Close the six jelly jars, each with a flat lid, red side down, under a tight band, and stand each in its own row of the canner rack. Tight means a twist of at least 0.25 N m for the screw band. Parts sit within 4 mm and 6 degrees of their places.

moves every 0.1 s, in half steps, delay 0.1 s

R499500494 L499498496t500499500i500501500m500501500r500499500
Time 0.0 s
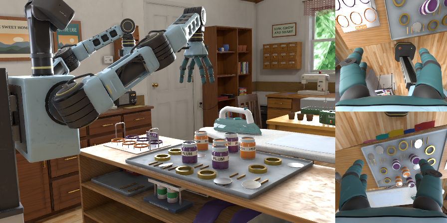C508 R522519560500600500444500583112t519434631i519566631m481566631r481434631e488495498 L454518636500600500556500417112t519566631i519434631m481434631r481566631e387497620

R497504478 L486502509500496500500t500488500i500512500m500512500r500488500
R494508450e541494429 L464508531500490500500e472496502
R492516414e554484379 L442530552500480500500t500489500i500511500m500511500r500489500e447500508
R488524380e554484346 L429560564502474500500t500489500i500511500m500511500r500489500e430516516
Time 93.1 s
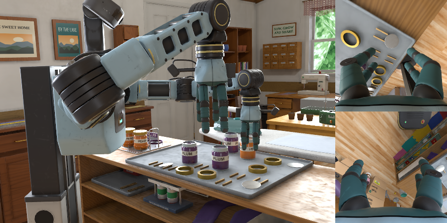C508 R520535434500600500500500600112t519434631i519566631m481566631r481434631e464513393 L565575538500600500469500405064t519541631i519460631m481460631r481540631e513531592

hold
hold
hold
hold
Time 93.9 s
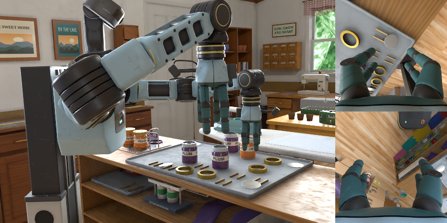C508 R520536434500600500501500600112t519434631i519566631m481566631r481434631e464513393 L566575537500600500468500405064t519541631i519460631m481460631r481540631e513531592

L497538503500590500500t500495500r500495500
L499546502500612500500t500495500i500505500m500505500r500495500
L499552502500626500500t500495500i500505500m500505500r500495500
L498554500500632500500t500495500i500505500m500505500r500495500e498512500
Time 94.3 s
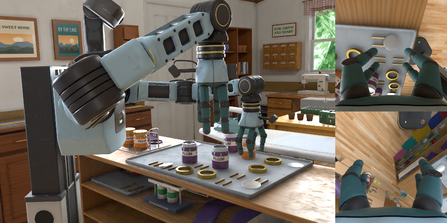C508 R520536434500600500501500600112t519434631i519566631m481566631r481434631e464513393 L566581537500600500427500432054t519535631i519465631m481465631r481535631e513534592

L498554500500634500500t500497500i500505500m500505500r500495500
L497554503500634500500t500490498i500515497m500515497r500485497
L497554503500634500500t500496499i500506499m500506499r500494499
L497554503498630500500t500501500i500499500m500499500r500502500
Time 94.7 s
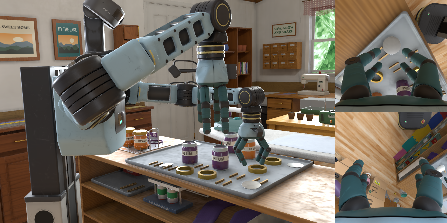C508 R520536434500600500501500600112t519434631i519566631m481566631r481434631e464513393 L566590537500600501400500502037t519527630i519474630m481474630r481526630e513536592

L499548502498616500500
L499540502500598500500
L498526500500564498500
hold
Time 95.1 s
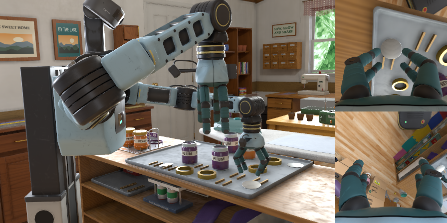C508 R520536434500600500501500600112t519434631i519566631m481566631r481434631e464513393 L566598537500600500421500562044t519530631i519470631m481471631r481530631e512540592

hold
L499498502500502500500
hold
L499498502
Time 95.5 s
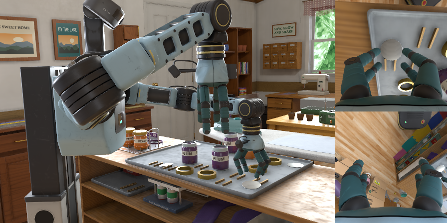C508 R520536434500600500501500600112t519434631i519566631m481566631r481434631e464513393 L566599537500600500427500569044t519531631i519470631m481470631r481531631e512540592

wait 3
L497498503e500494500
Le500494500
hold
L497500503
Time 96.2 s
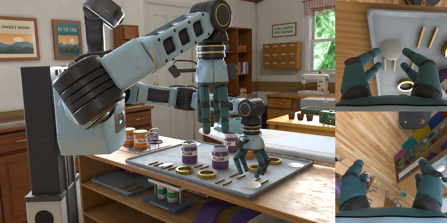C508 R520536434500600500501500600112t519434631i519566631m481566631r481434631e464513393 L566599537500600500427500569044t519531631i519470631m481470631r481531631e512540592

hold
hold
L499500502500522500500
L499500502500546500500
L496500501500576500500
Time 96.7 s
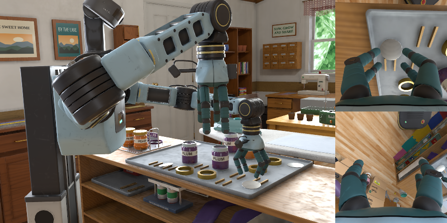C508 R520536434500600500501500600112t519434631i519566631m481566631r481434631e464513393 L566599537500600500431500572044t519531631i519470631m481470631r481531631e512539592

L496498501500596500500
L496498501500608500500
L499500502500610500500e501492498
L499500502500600500500
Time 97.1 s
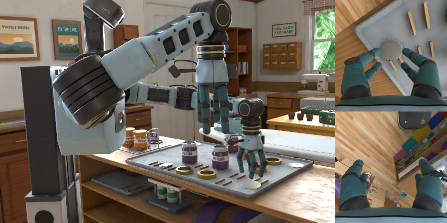C508 R520536434500600500501500600112t519434631i519566631m481566631r481434631e464513393 L565599537500600500478500598044t519531631i519470631m481470631r481531631e512539592

L499500502500582500500
L496500501500552500500
hold
hold
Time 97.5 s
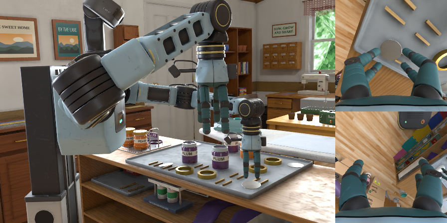C508 R520536434500600500501500600112t519434631i519566631m481566631r481434631e464513393 L565599537500600500521500598044t519531631i519470631m481470631r481531631e512538592

hold
hold
L498512500507510496500
L495526497513520495500
L495542497517522494500
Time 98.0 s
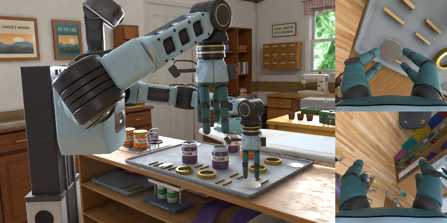C508 R520536434500600500501500600112t519434631i519566631m481566631r481434631e464513393 L565600537500600501524499597044t519531631i519470631m481470631r481531631e512538592

L496548499513518495500
L498542500
L499528504
L499514504502502500500
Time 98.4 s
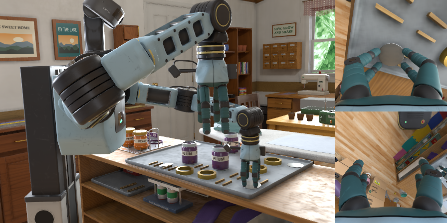C508 R520536434500600500501500600112t519434631i519566631m481566631r481434631e464513393 L565607536504600509534491593044t519531631i519470631m481470631r481531631e513541589

hold
Lm500499500
Lr500500501
hold
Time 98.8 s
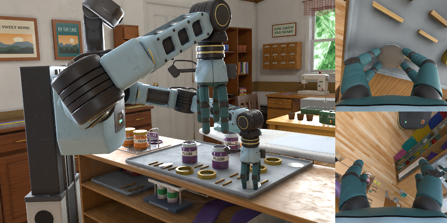C508 R520536434500600500501500600112t519434631i519566631m481566631r481434631e464513393 L565608537504599509535490593044t519531631i519470631m481470631r481531631e513541588

Lt500500501i500499501m500499501
Li500504500m500504500r500495500
Lr500500499
Lm500505500
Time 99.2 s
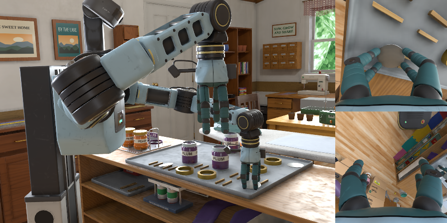C508 R520536434500600500501500600112t519434631i519566631m481566631r481434631e464513393 L565608537504600509535490593045t519531632i519470631m481471631r481530631e512541588

Li500505500
Lt500500499m500505500
Lt500498499i500501500m500501500
Lt500495499i500505499m500506499r500494500
Lt500493499i500508498m500509498r500491499
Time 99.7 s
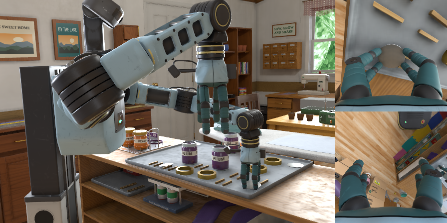C508 R520536434500600500501500600112t519434631i519566631m481566631r481434631e464513393 L565608536504600509535490593043t519531631i519472631m481472631r481532630e512541588

Lt500493499i500509498m500511498r500490499
Lt500492498i500510498m500512497r500489498
Lt500492498i500512497m500513497r500489498
hold
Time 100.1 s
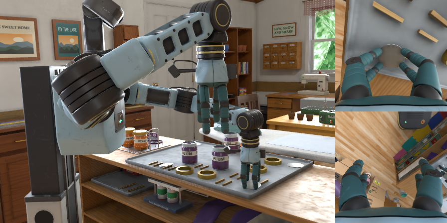C508 R520536434500600500501500600112t519434631i519566631m481566631r481434631e464513393 L565608536504599510535490593037t519527630i519473630m481473631r481527630e513541588

L497490503498496500500r500490498
L496462499498490500500
L496420501496464501500e506464507
L494376508496428501500e507446511
L486354530496396501500e502440528
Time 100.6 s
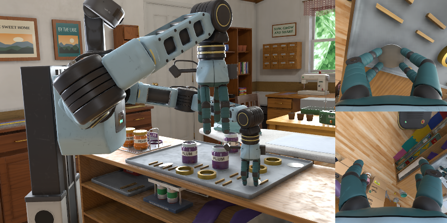C508 R520536434500600500501500600112t519434631i519566631m481566631r481434631e464513393 L565604536503600509529490595037t519527630i519474630m481474631r481527630e513539589

L477352561494376501500e487446560
L465374596494370499500e474460590
L456404629494368499500e454472618
L449436652496368499500e437486628
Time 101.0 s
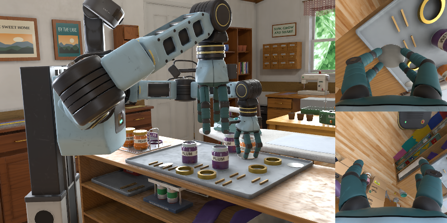C508 R520536433500600500501500600112t519434631i519566631m481566631r481434631e464513393 L562581544499600506468494594037t519527630i519474630m481474631r481527630e512530598

L443460661496368499500e421494629
L440478666496368499500e408496624
L438490666497368497500
L442496657497376497500
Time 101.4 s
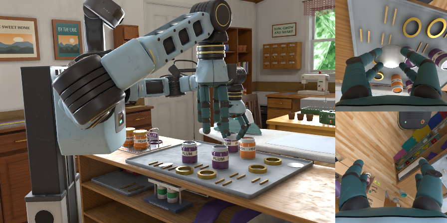C508 R520536434500600500501500600112t519434631i519566631m481566631r481434631e464513393 L554572569498600501412498547037t519527630i519474630m481474631r481527630e500528620

L448498639500390498500
L461500604500418500500
L475500561502450500500
hold
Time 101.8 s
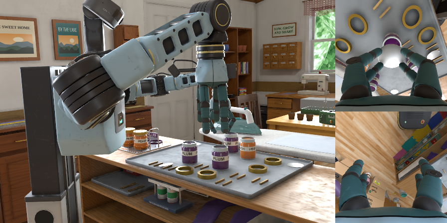C508 R520536434500600500501500600112t519434631i519566631m481566631r481434631e464513393 L546572592500600499401500485037t519527630i519474630m481474631r481527630e483529634

hold
hold
hold
hold
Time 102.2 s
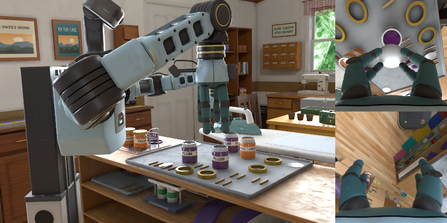C508 R520536434500600500501500600112t519434631i519566631m481566631r481434631e464513393 L545572595500600500403500475037t519527630i519474630m481474631r481527630e480529636

hold
hold
L500500498
hold
hold
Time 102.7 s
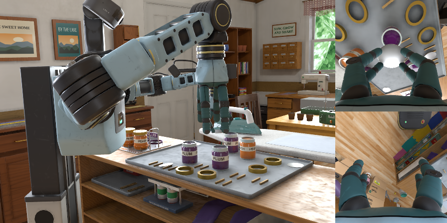C508 R520536434500600500501500600112t519434631i519566631m481566631r481434631e464513393 L545572595500600500403500476037t519527630i519474630m481474631r481527630e481529636

hold
hold
L502520481
L504544464
L507568459
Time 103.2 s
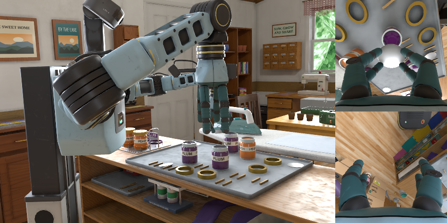C508 R520536434500600500501500600112t519434631i519566631m481566631r481434631e464513393 L545572595500600500403500475037t519527630i519474630m481474631r481527630e481529635

L505574470
L500560484498500500500
L499538494
L498518499
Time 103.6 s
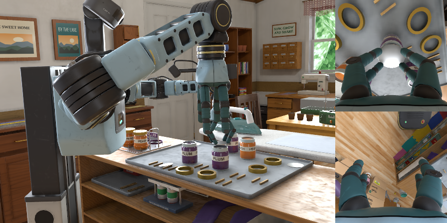C508 R520536434500600500501500600112t519434631i519566631m481566631r481434631e464513393 L546584589500600500403500476037t519527630i519474630m481474631r481527630e484532633

hold
hold
hold
Lr500490498
Lt499498500i500505499m500506499r500496499
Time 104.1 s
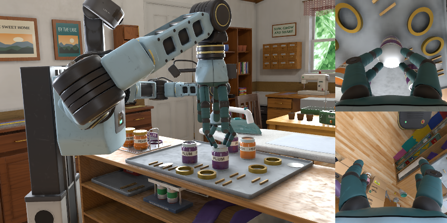C508 R520536434500600500501500600112t519434631i519566631m481566631r481434631e464513393 L546586589500600500403500475037t519527630i519474630m481474631r481527630e484533633

Lt499508501i500494501m500494501r500506501
Lt499514501i500486501m500485501r500514501
Lt500515501i500483501m500483501r500515501
Li500487500m500485500r500513500
Lt500503500i500494500m500494500r500506500
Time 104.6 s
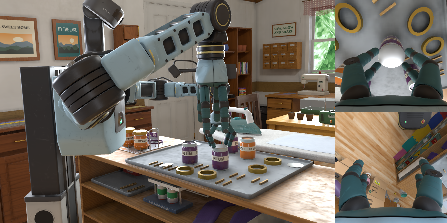C508 R520536434500600500501500600112t519434631i519566631m481566631r481434631e464513393 L546586589500600499403500475058t518538631i519464631m481464632r481537631e484533633

Lr500502500
L496496499500498500500m500501500
L492480494500488500500r500499500
L483466479500474500500
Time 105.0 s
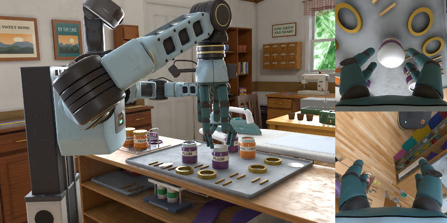C508 R520536434500600500501500600112t519434631i519566631m481566631r481434631e464513393 L546586589500600499403500475067t518541631i519458631m481458632r481542631e484533633

L460466444500452500500e507488496
L434482409500432500500e514494491
L421516389500418500500e521504485
L421552391500414502500
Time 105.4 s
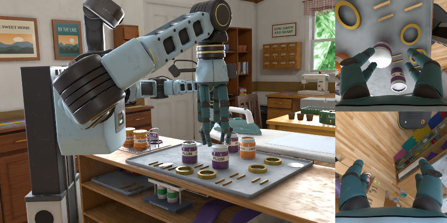C508 R520536434500600500501500600112t519434631i519566631m481566631r481434631e464513393 L540582579501600500414500449067t518541631i519458631m481458632r481542631e484532633

L440580419499430502500
L462590451499452502500
L481568480498476500500
L490538494
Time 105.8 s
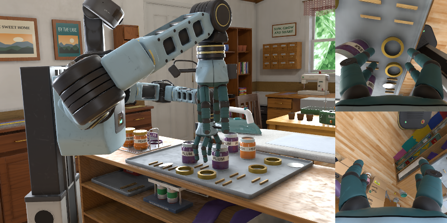C508 R520536434500600500501500600112t519434631i519566631m481566631r481434631e464513393 L531594566500600500439500421067t518541631i519458631m481458632r481542631e488536630

hold
hold
hold
hold
L498518500
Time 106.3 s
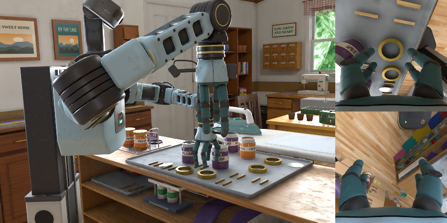C508 R520536434500600500501500600112t519434631i519566631m481566631r481434631e464513393 L530597566500600500441500419067t518541631i519458631m481458632r481542631e488538630

L498538500
L498554500
L498558500
L498546500
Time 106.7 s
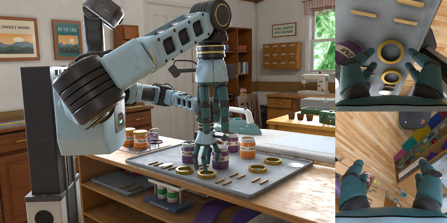C508 R520536434500600500501500600112t519434631i519566631m481566631r481434631e464513393 L530602566500600500441500420067t518541631i519458631m481458632r481542631e488539629

L499530502
hold
hold
L498502500
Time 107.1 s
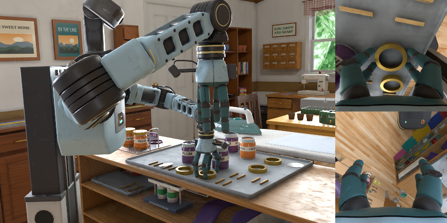C508 R520536434500600500501500600112t519434631i519566631m481566631r481434631e464513393 L530608566500600500441500420067t518541631i519458631m481458632r481542631e488542629

hold
L498500500
hold
Lt500495500i500504500m500504500r500495500
hold
